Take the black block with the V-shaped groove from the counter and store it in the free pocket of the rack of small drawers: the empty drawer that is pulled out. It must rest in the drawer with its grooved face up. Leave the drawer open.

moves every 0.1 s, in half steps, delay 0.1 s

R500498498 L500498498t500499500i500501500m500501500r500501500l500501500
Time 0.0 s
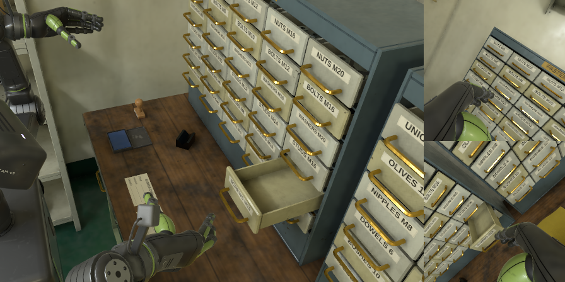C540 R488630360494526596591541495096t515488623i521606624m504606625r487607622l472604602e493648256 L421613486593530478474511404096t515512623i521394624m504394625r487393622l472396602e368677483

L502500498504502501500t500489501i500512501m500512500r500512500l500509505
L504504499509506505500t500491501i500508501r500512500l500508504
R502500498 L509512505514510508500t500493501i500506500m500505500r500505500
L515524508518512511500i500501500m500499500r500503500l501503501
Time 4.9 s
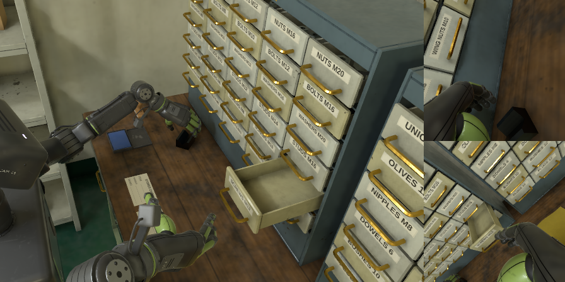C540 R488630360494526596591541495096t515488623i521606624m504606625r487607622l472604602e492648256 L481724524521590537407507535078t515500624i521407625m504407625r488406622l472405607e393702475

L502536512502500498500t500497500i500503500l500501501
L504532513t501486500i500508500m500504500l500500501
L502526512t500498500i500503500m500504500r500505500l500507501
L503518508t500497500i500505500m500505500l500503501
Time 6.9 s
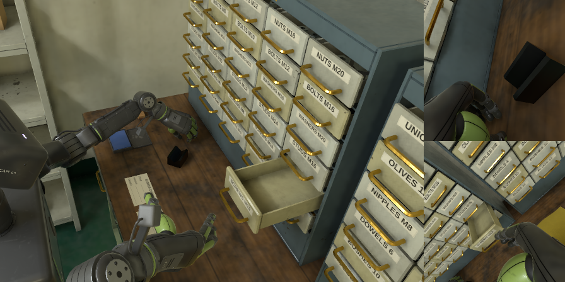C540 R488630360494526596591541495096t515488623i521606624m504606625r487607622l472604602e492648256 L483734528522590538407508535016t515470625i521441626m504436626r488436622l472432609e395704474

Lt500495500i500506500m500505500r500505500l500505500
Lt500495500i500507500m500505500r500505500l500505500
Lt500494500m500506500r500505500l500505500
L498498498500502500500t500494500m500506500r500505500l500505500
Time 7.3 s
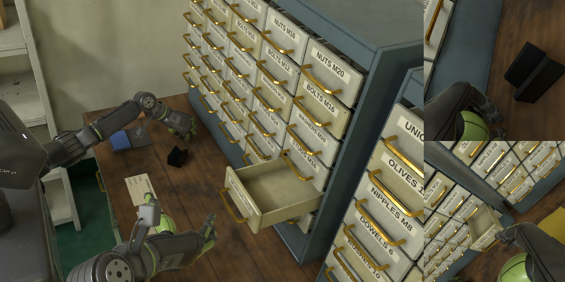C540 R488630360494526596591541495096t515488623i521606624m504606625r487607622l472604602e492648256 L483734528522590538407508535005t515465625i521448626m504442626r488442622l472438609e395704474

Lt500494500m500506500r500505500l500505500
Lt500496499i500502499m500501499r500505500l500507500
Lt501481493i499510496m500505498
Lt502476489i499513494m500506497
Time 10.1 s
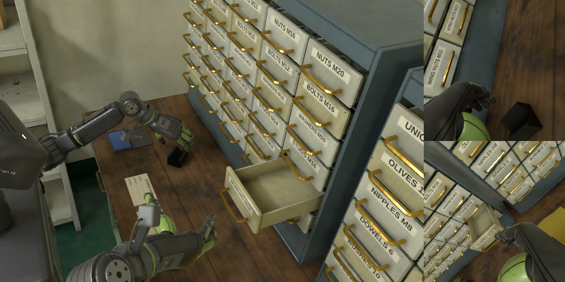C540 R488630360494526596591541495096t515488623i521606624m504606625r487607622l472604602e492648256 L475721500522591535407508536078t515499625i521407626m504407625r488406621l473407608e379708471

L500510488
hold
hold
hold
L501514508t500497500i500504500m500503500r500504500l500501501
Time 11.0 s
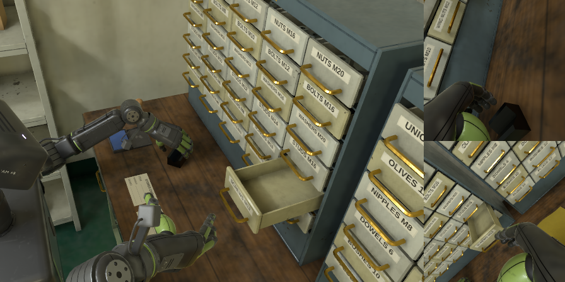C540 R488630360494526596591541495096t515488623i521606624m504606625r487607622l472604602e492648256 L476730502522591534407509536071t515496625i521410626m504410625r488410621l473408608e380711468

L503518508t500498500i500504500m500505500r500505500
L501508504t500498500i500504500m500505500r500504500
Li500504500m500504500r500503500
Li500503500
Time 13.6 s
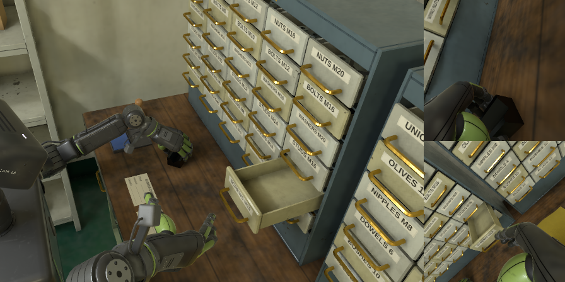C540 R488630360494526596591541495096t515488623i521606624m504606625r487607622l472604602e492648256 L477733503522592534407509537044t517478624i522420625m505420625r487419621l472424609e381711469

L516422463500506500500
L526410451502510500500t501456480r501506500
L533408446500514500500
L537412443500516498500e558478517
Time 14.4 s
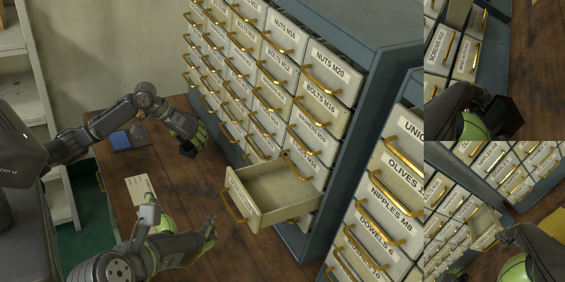C540 R488630360494526596591541495096t515488623i521606624m504606625r487607622l472604602e492648256 L491700482528591530416508553043t518478624i522420625m505420625r488419622l472424609e402700476

L541416440498516498500
L542416436500518498500t500456480
L542416436500518498500
L540418434500520498500
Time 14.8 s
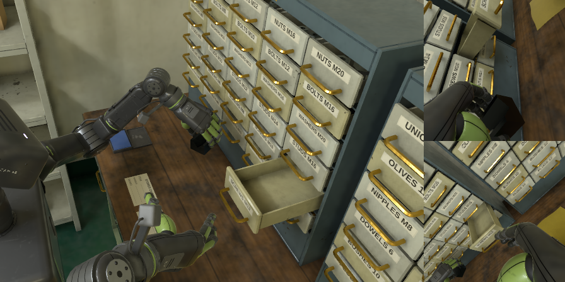C540 R488630360494526596591541495096t515488623i521606624m504606625r487607622l472604602e492648256 L501683469532591525423509564043t517478624i522420626m505420625r488419622l472424609e419691475

L539420432500520500500
L539422430500520500500
L538424427500520498500
L538430423500520498500
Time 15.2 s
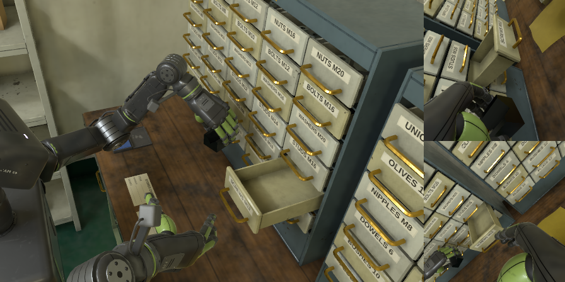C540 R488630360494526596591541495096t515488623i521606624m504606625r487607622l472604602e492648256 L511667454535591521434509575043t516478624i522420626m505420625r488419622l472424609e435679470

L539436420500520498500
L542446416500520498500
L546456411500522498500
L548468411500522498500
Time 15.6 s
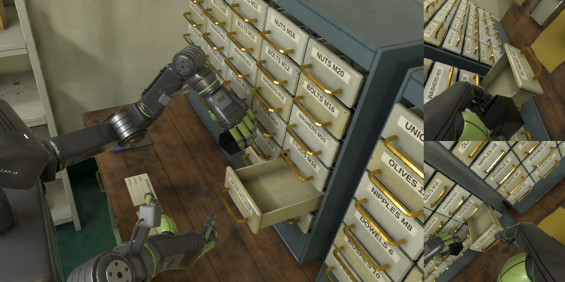C540 R488630360494526596591541495096t515488623i521606624m504606625r487607622l472604602e492648256 L521655435538591515446509584043t516478624i522420626m505420625r488419622l472424609e449668460

L548480411500520498500
L541494422500518500500t500456480i499528493m500515497e528466465
L536502439498516498500e513472482
L526506461498514498500e511482484
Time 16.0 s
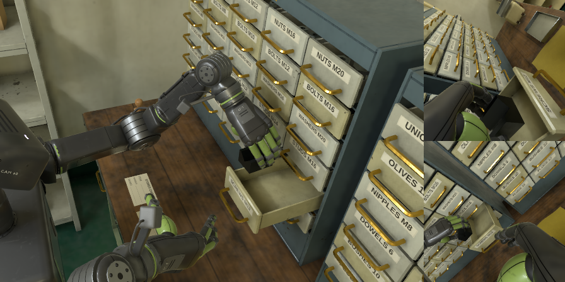C540 R489630359494526596591541495096t515488623i521606624m504606625r487607622l472604602e492648256 L531653416539591509460508591044t516478624i522420626m504419625r488419622l472424609e456662452

L514508477500512498500e509496484
L505504491e505498493
hold
hold
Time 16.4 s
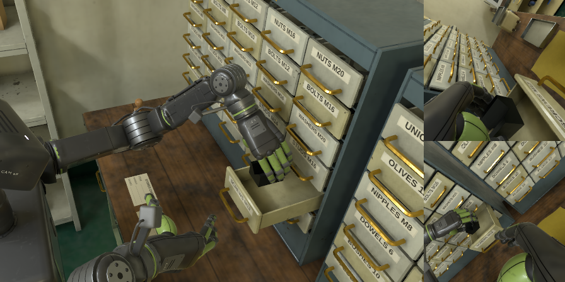C540 R488630360494526596591541495096t515488623i521606624m504606625r487607622l472604602e492648256 L535656412541591506466508594044t515478624i522420625m504419626r488418622l472424609e457661450

hold
L496494499498500500500
hold
L496504501
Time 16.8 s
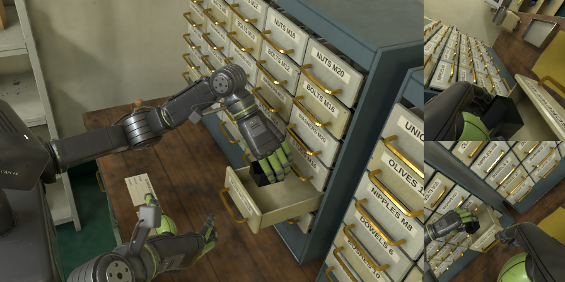C540 R488630360494526596591541495096t515488623i521606624m504606625r487607622l472604602e492648256 L535656411541591506466509594044t515478624i522420625m504419626r488418622l472424609e457661450

L499520504
L501538506
L503552508
L503556508
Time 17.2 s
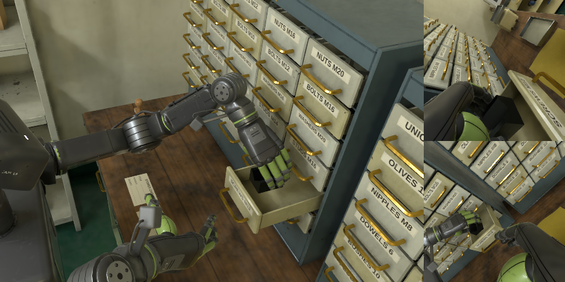C540 R488630360494526596591541495096t515488623i521606624m504606625r487607622l472604602e492648256 L536664412541591506466509594044t515478624i522420625m504419626r488418622l472424609e456668451

L503550504
L500538500
L498524500
L496514501
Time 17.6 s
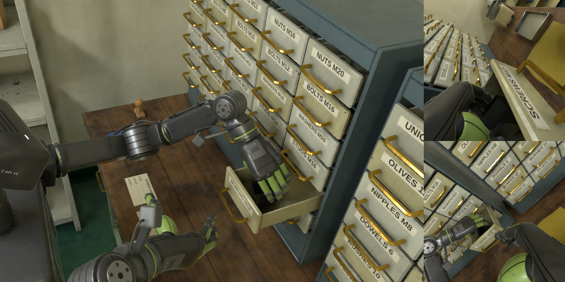C540 R488630360494526596591541495096t515488623i521606624m504606625r487607622l472604602e492648256 L538675413540591506466509594044t515478624i522420625m504419626r488418622l472424609e454674452

L496506503
L496500503
hold
hold
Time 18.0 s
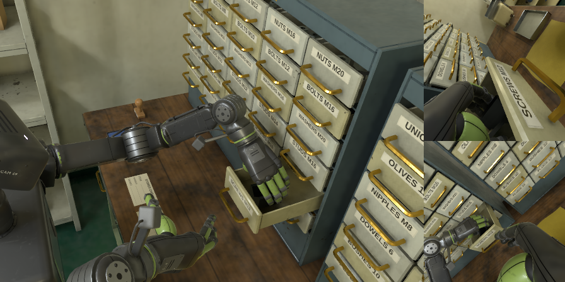C540 R488630360494526596591541495096t515488623i521606624m504606625r487607622l472604602e492648256 L538676413541591506466509594044t514478624i522420625m504419626r488418622l472424609e454675452

L498502502t501465488i499521496m500512498r500506499
Lt500488497i499507499m500504499r500502500
Lt500501500i500499500m500499500r500499500l500499500
Lt500503500i500497500m500497500r500497500l500496500
Lt500504500i501495500m500495500r500495500l500494500
Lt500517500i500487500m500487500r500487500l500487500
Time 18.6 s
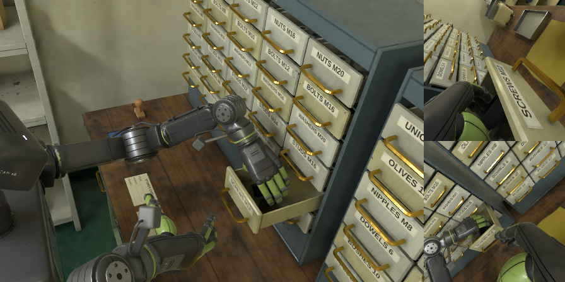C540 R488630360494526596591541495096t515488623i521606624m504606625r487607622l472604602e492648256 L538676413541591506466509594050t514482624i521417625m504416626r488416622l472422609e454675452

L496498501t501515500i500491500m500492500r500492500
Lt501508500i499499500m500499500r500499500
L494494499502500500500i499505500m500505500r500505500
L492482499t500499500
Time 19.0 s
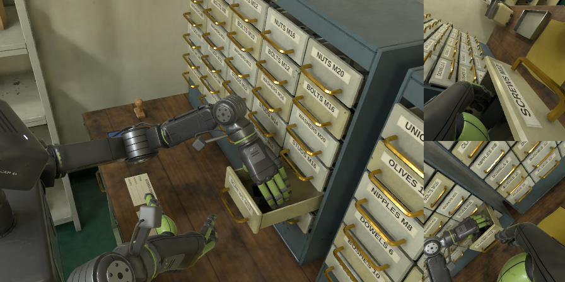C540 R488630360494526596591541495096t515488623i521606624m504606625r487607622l472604602e492648256 L538676413541591506466509594071t515495624i521410626m504409626r488408622l472411609e454675452

L492466499500500500500
L487446496
L481430493
L470420491500498500500
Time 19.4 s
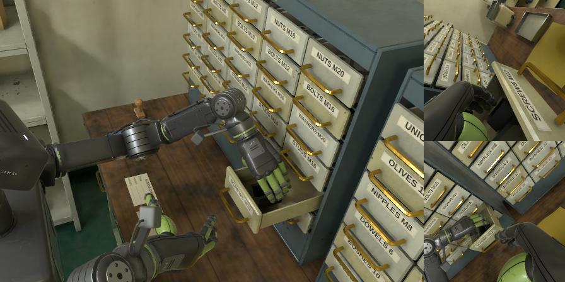C540 R488630360494526596591541495096t515488623i521606624m504606625r487607622l472604602e492648256 L536668412540591506466509594067t515495624i521412626m504412626r488411622l472411609e455669451

L460418491500494500500t500506500i500493500m500494500r500494500l500493497
L446426491500488500500t500512500i500487500m500487500r500488500l500489495
L430440494500482500500
L416462498500482500500m500494499
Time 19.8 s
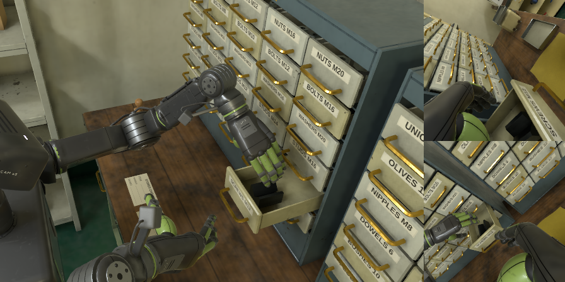C540 R488630360494526596591541495096t515488623i521606624m504606625r487607622l472604602e492648256 L526651410540591509460509591087t515504625i521402626m504403626r488402622l473406607e454662454

L411478501500484500500l499495498
L416488504498486500500
L428496504498490502500
L444500504500494502500
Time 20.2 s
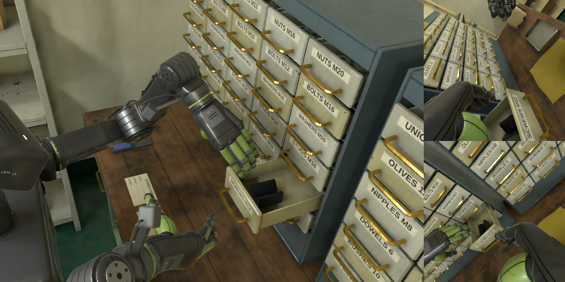C540 R488630360494526596591541495096t515488623i521606624m504606625r487607622l472604602e492648256 L508647411539591513449509586092t515507624i521399626m504400625r488399622l472401605e449663461

L462500502e478494524
L480500501
L490498504
hold
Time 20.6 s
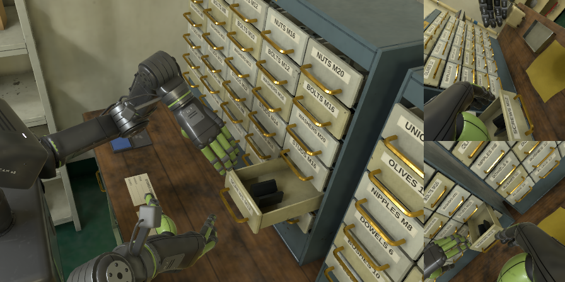C540 R488630360494526596591541495096t515488623i521606624m504606625r487607622l472604602e492648256 L502647411539591515448509585092t515507624i521399626m504399625r488399622l472400605e446663464

hold
hold
hold
hold
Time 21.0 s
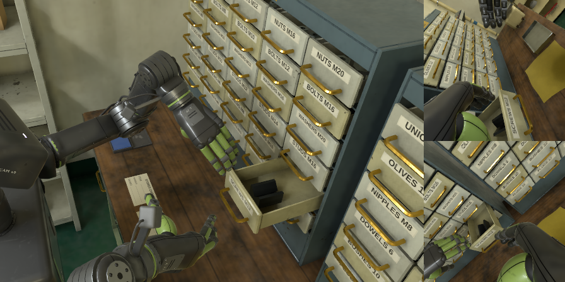C540 R488630360494526596591541495096t515488623i521606624m504606625r487607622l472604602e492648256 L501647411538591514448509585092t515507624i521399626m504399625r488399622l472400605e446663464

hold
L496498503
hold
L496498501
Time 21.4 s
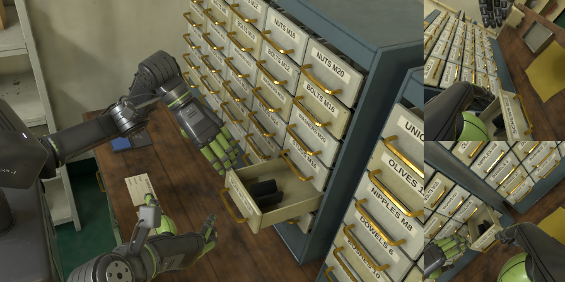C540 R488630360494526596591541495096t515488623i521606624m504606625r487607622l472604602e492648256 L501647412538591514448509585092t515507624i521399626m504399625r488399622l472400605e446663464

hold
hold
hold
hold
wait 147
done
